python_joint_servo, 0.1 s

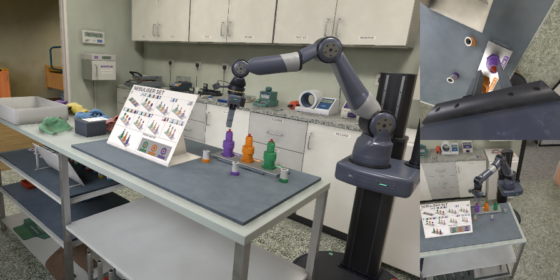R joints 50 47 53 0 73 1, 446 -458 166, 9 -9 -99, -78 -63 -1, 33. Torso joints 499. Base. Camera 1486 324 421, -74 -63 -25, -66 75 6
arm.servo_j([0.873, 0.818, 0.927, 0.006, 1.269, 0.015])
arm.gripper.move(0.033)
torso.move(0.499)
base.move(0.000, 0.000, 0.000)

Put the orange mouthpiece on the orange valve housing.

arm.servo_j([0.845, 0.913, 0.792, -0.003, 1.318, 0.087])
arm.gripper.move(0.039)
